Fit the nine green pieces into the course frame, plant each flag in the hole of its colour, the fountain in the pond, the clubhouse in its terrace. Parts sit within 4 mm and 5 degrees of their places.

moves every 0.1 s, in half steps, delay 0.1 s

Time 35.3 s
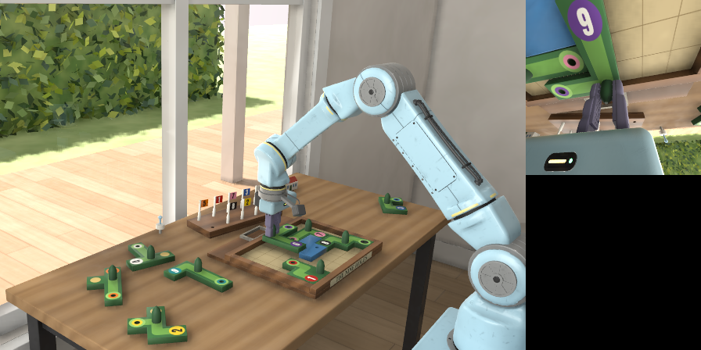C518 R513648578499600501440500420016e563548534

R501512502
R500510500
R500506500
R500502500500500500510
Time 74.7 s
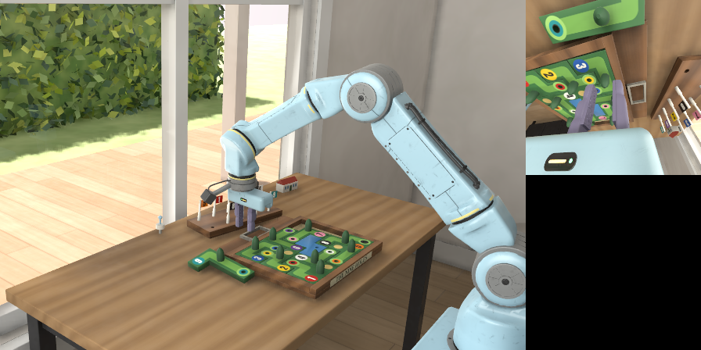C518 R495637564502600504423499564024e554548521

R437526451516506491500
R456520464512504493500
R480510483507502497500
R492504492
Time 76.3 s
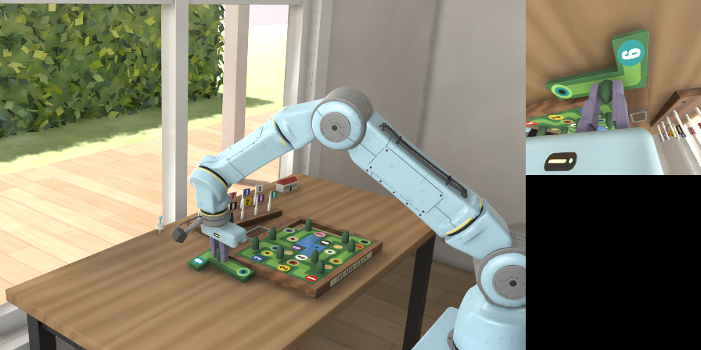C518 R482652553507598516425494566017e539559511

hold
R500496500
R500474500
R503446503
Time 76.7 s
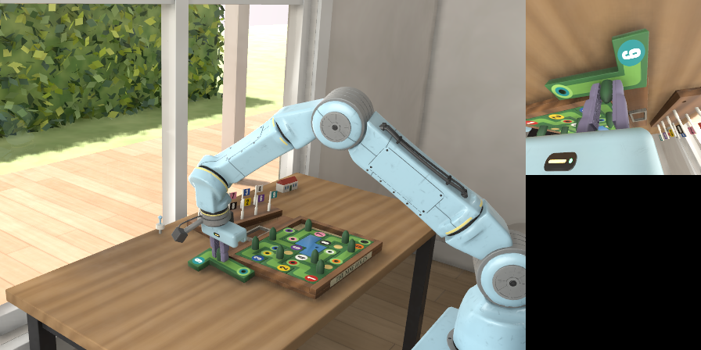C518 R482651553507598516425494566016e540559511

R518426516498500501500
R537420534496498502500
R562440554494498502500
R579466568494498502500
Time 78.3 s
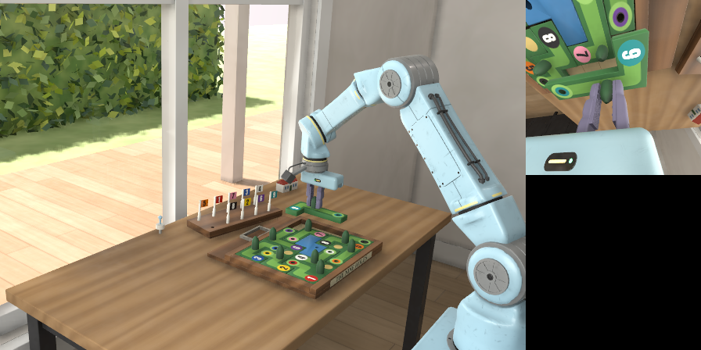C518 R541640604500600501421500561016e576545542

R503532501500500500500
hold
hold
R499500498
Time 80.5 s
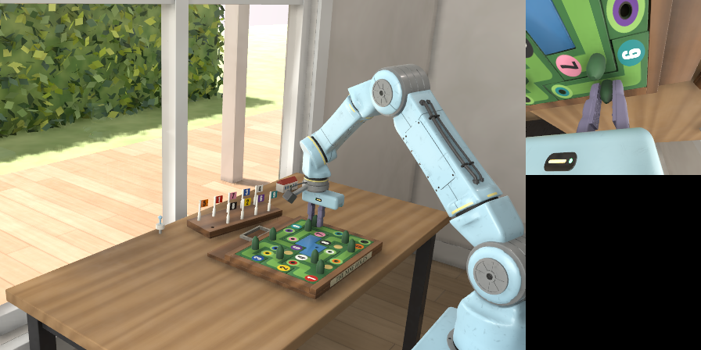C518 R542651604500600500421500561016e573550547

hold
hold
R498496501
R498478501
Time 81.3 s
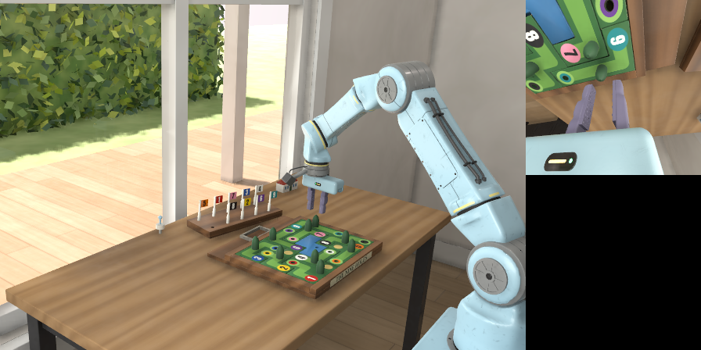C518 R541640609496600497426499567026e576548546

R493488596476550530540
R494506603477554534540e539576586
R494510603481556537540
R495510605486556539533
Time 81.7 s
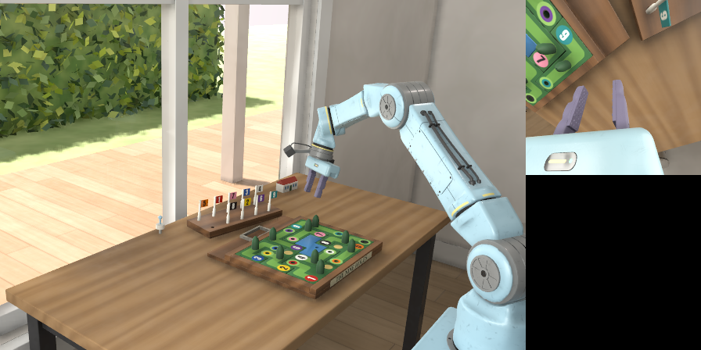C518 R540637629471595486457500590045e582561562

R494512607491556539500
R495510605495556539500
R495510605498556542500
R496508606503556542500
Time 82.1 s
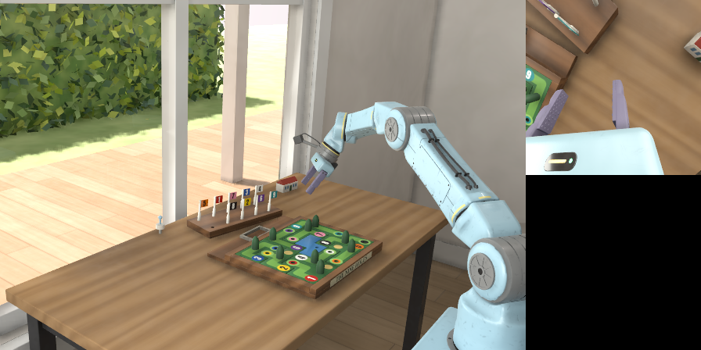C518 R539639652442581499497499600071e590577575

R496510608507556541500
R495508605511556541500
R496508606515556539500
R496508606520556537500
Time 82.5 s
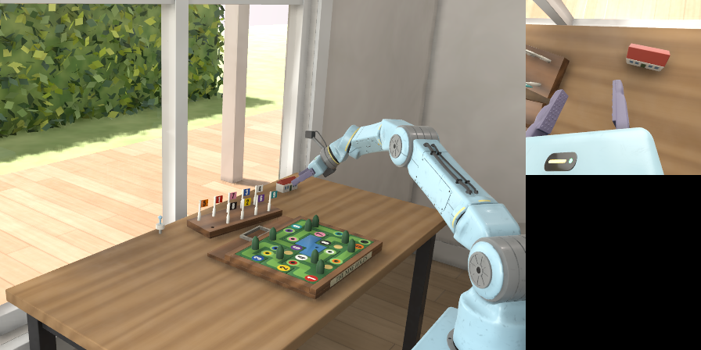C518 R538640674426560531538499593071e595589581

R496510602521554534500
R501508582518546527500
R502506560516534517500
R501502532510520509500
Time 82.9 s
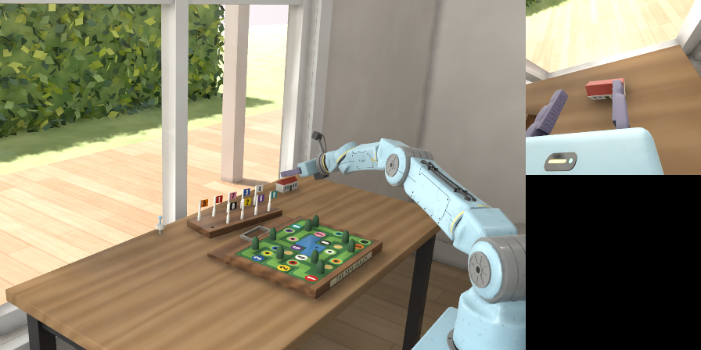C518 R538641694432538563568500574071e595604585

hold
R501502502
hold
hold
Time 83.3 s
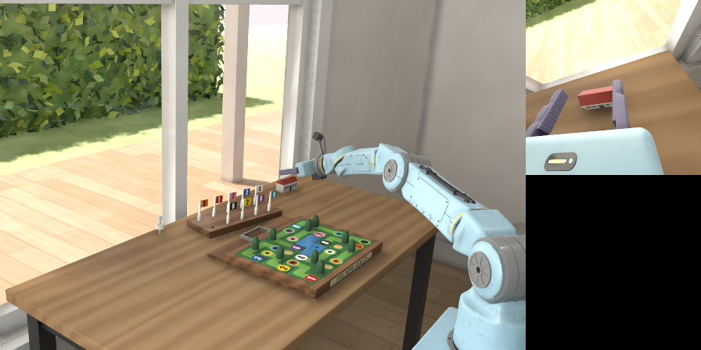C518 R538642696435534568572499570071e594608585

R499510503
R499522503
R498528501
R500522500
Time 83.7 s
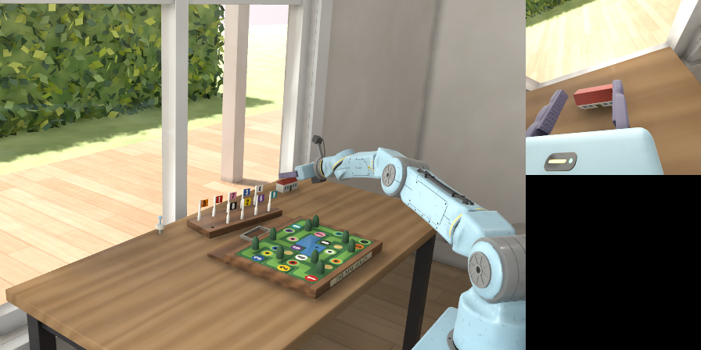C518 R538645697435534568572499570071e594611585

R500516500
hold
hold
hold
R501502502
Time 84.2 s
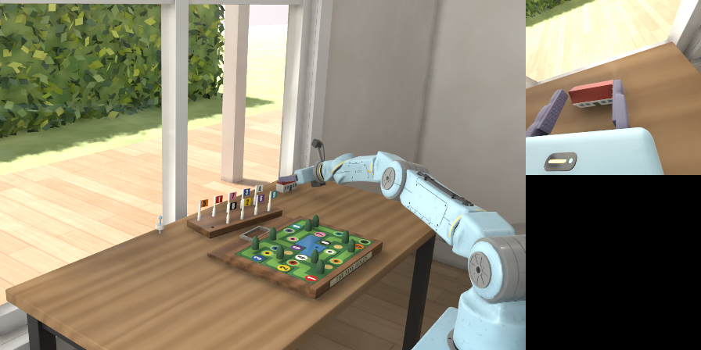C518 R538647697435534568572499570071e594613585

hold
R500506500
R499508498
R500510500
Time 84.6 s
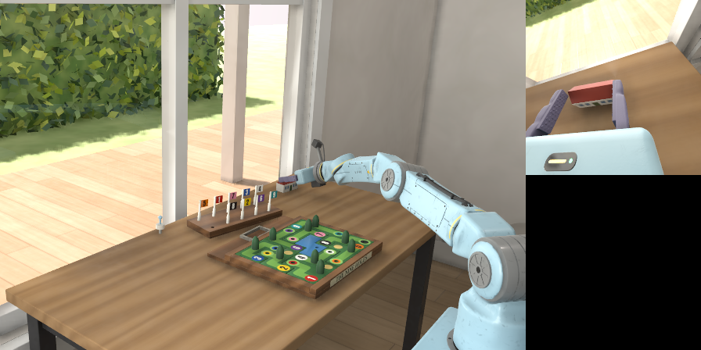C518 R538648697435534568572499570071e594614586

R500510500
hold
R500502500
hold
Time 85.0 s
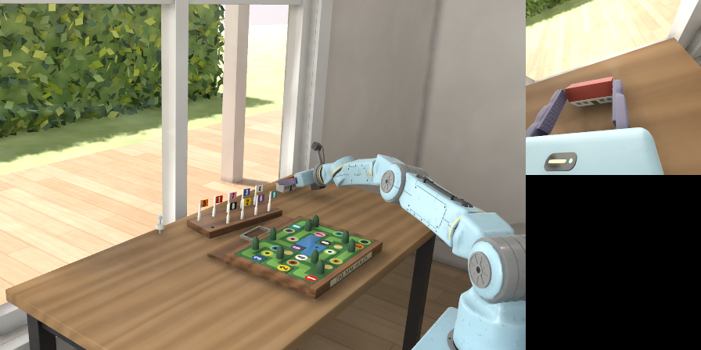C518 R538650697435534568572499570071e594615586

hold
R500508500
R500514500
R500512500
R497502499500498500460
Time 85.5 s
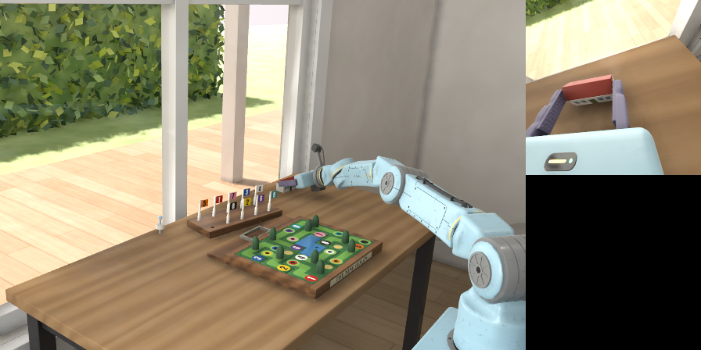C518 R538652697435534568572499570071e594617586

R497500499500498500460
R500500500500500500460
R500500500500500500490
R500500500500500500490
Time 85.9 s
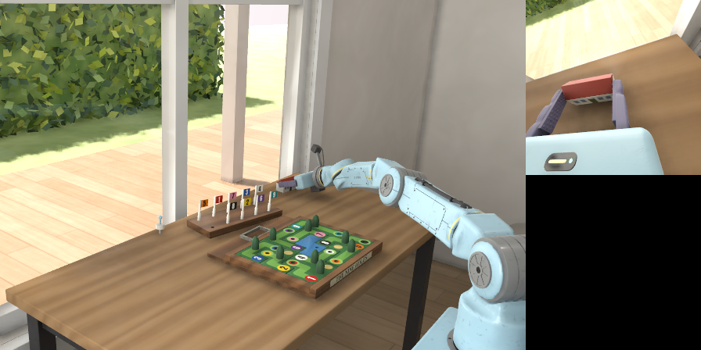C518 R538652697434534567571499570069e594617586

R500502500500500500490
R500498500
R501482493500496500500
R504464483500492500500
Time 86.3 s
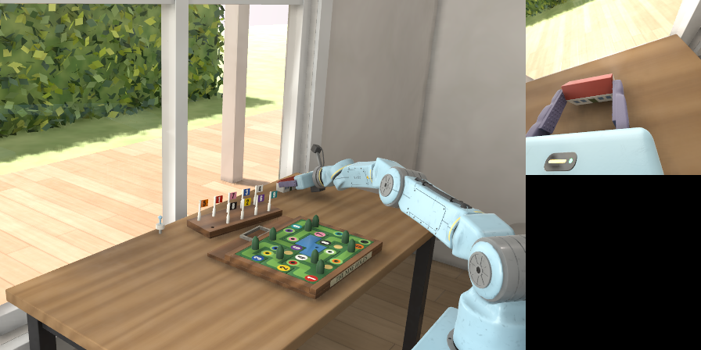C518 R538652697434534567571499570069e594618586

R509464459498480501500
R510480437498468501500
R514488420500460500500
R515496404500452500500
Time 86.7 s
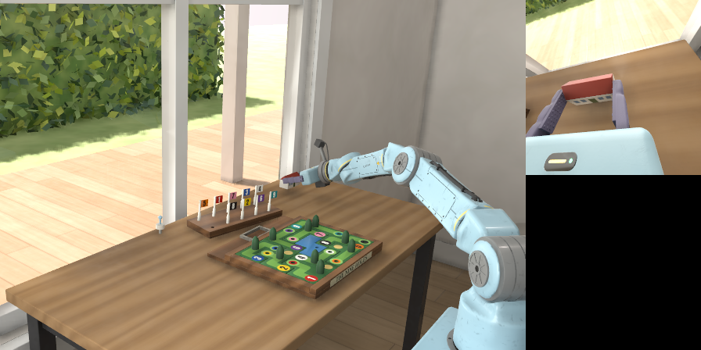C518 R539646689426534557561499579069e602603586

R517504397500448500500
R516508395498446501500
R518508394498446501500
R519508396500446500500e537486495
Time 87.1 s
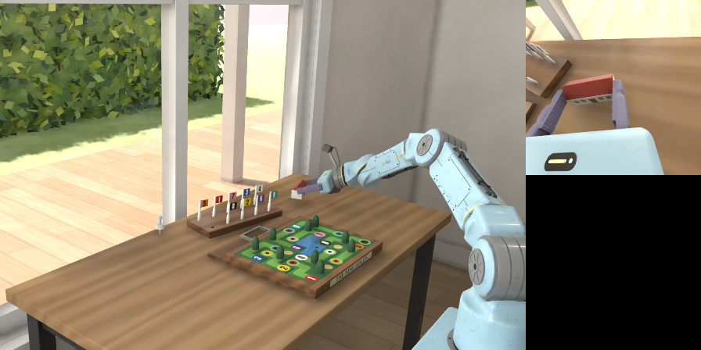C518 R542646667410534527528499596069e614593585

R515514409500454500500
R510524437498468501500
R507524465498482501500
R503514488
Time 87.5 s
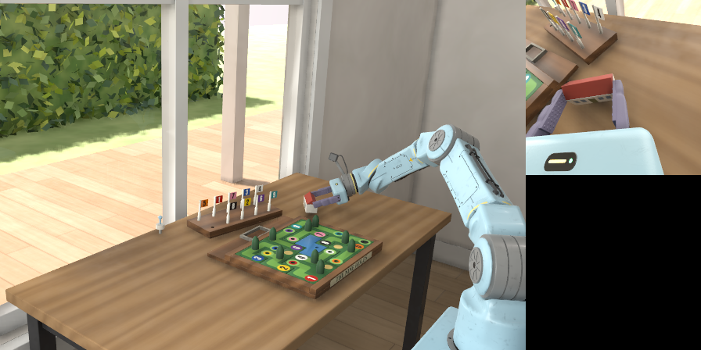C518 R545649648406534497496499600069e620591584

R501504497499498498500
hold
hold
hold
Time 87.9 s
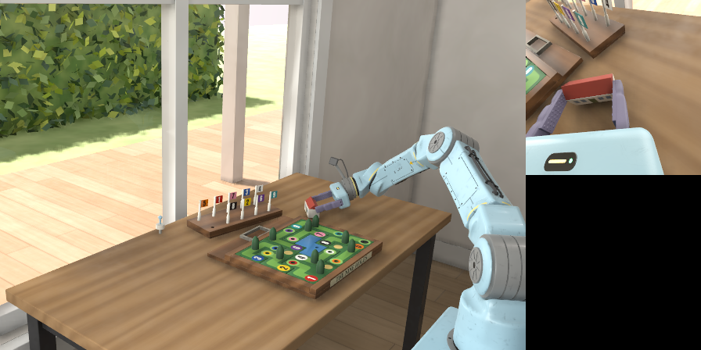C518 R546651647406534494493499600069e620592585

hold
R498500501
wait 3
R500506500
R498510501
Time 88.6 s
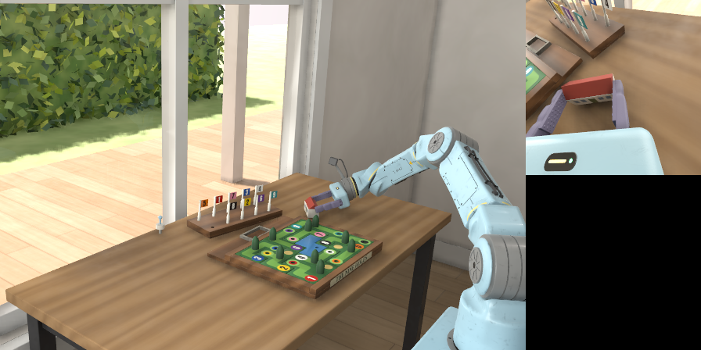C518 R546651647406534494493499600069e620592585

R498508501
R500502500502500499510
hold
R500498500
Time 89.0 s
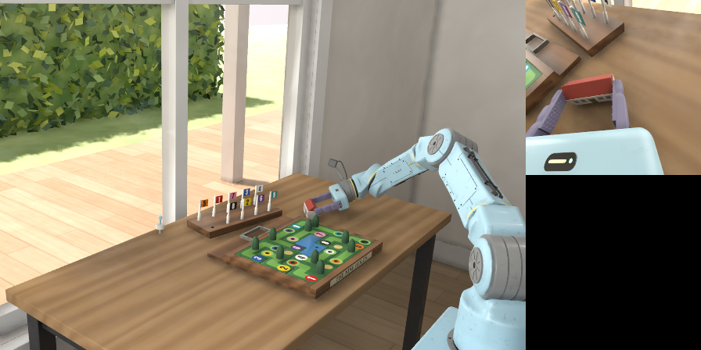C518 R545652647406535494493499600070e619593585

R499480503
R498458501
R490432498499506494500
R477416492499512487500
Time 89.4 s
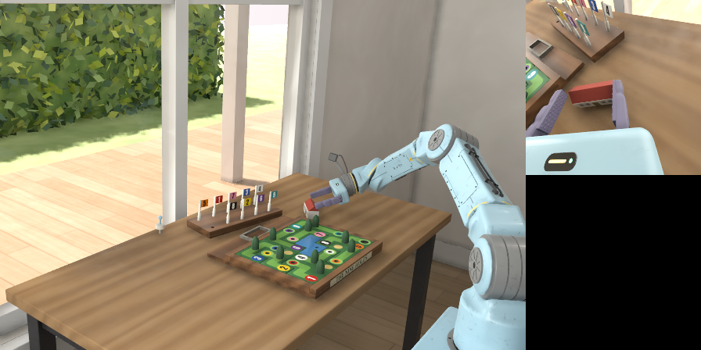C518 R545646647407535494494499600072e619590584

R454432485500522474500
R438466477497534462460
R429488472495540459460
R432500473493540457460
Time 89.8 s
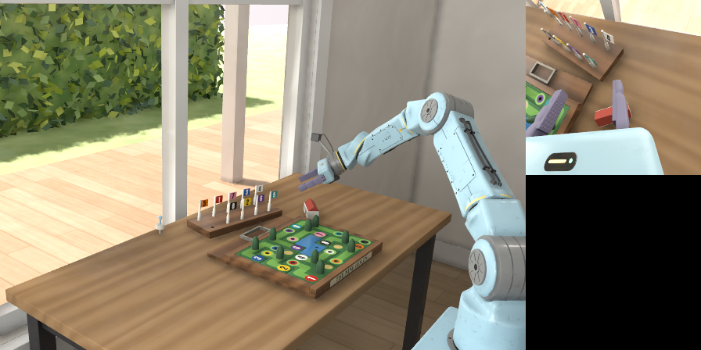C518 R534634643417555511513500599070e609569575

R435502476490536461460
R442502477489532465465
R447502479488532468500
R444502476487532469500
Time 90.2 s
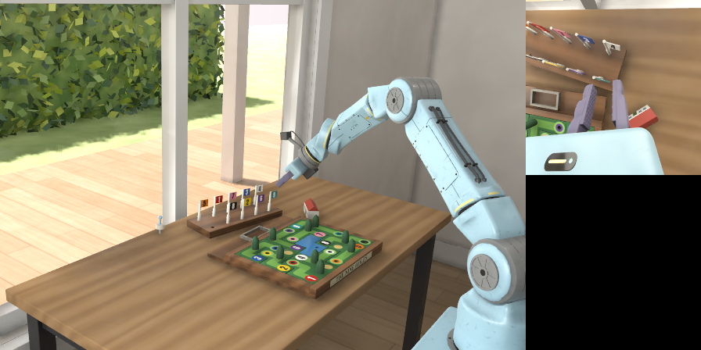C518 R521634638440576525539500592019e585558561

R442504477483532470500
R435510476480534469500
R431516477478536468500
R441528484483528475500
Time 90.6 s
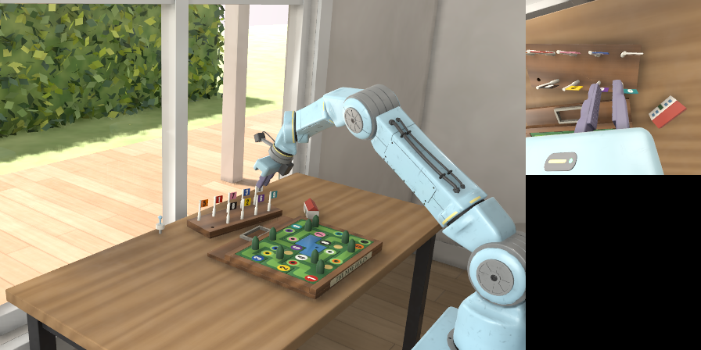C518 R507635633466590526561500579018e561563550

R462538497490516487500
R485528504496508495500
R494512501
hold
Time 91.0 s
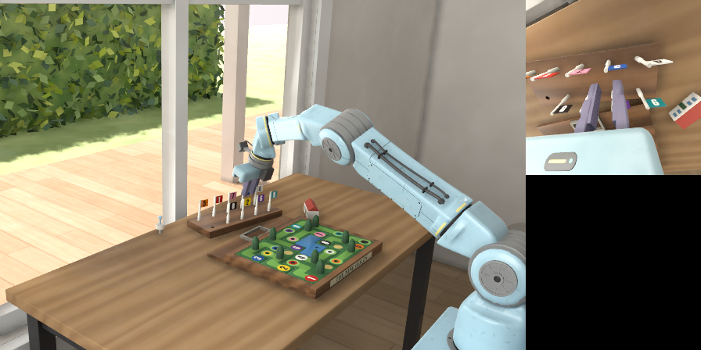C518 R500641632478595522570499572018e550577550

hold
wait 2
R501498502
hold
hold
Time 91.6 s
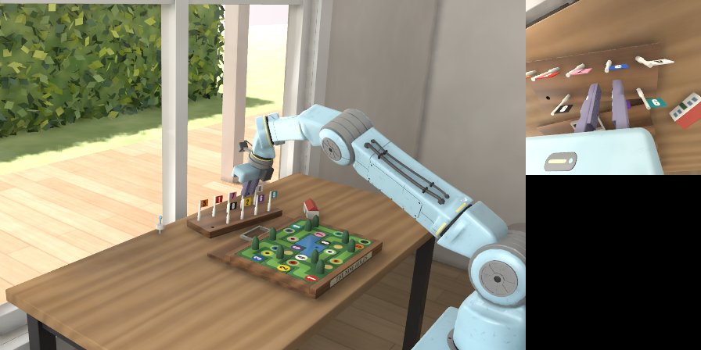C518 R500641632477595523569500572018e550577550

hold
R493522509
R487544516
R486552517500502500500
R486540513
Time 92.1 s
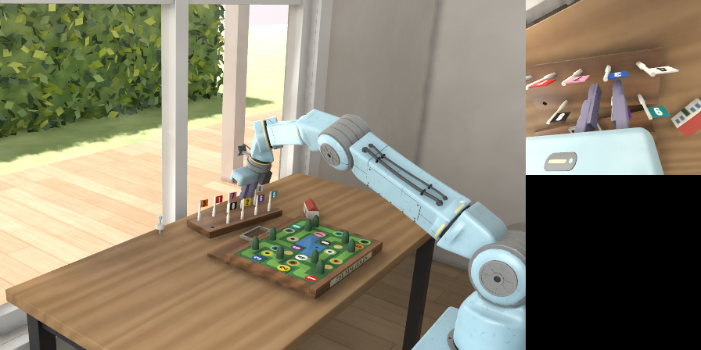C518 R499646634477595522569500572018e549582552

R489524505
R492508497500500500490
hold
hold
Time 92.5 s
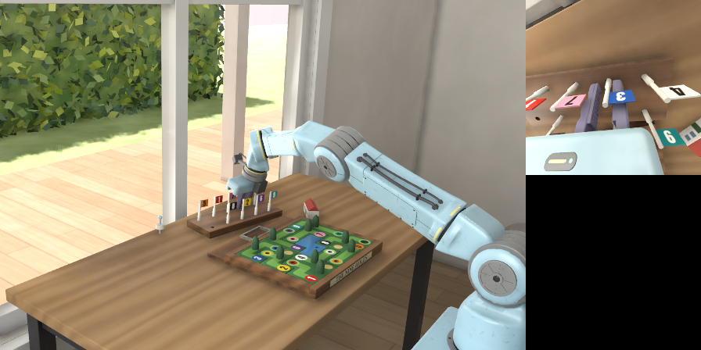C518 R496651635477595523570499571017e548588554

hold
R500500500500500500497
hold
R500498500
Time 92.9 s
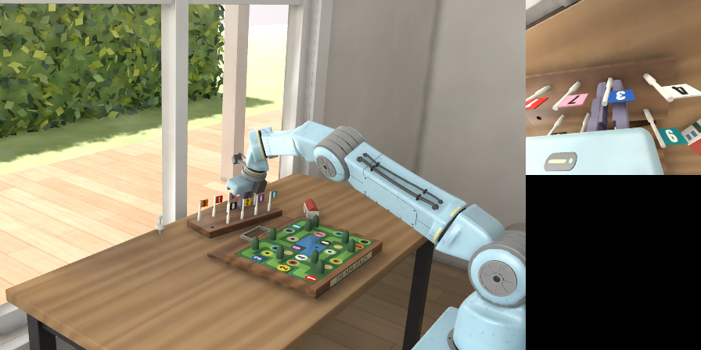C518 R496651635477595523570499571007e548588554

R500482500
R500462500
R500434500
R503418497
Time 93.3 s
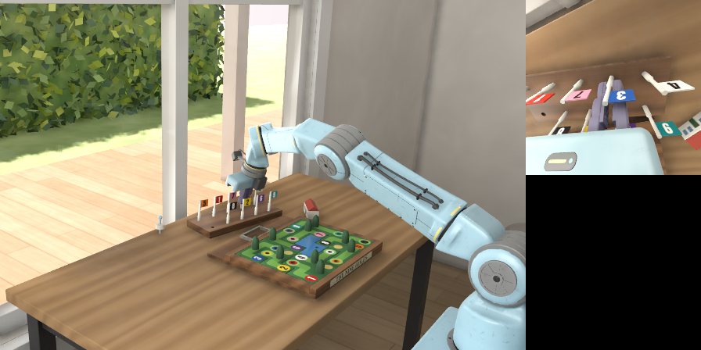C518 R496647635477595523570500571006e548586553

R510424472500496500500
R518444445500494500500
R521466428502494499500
R525488422501494497500
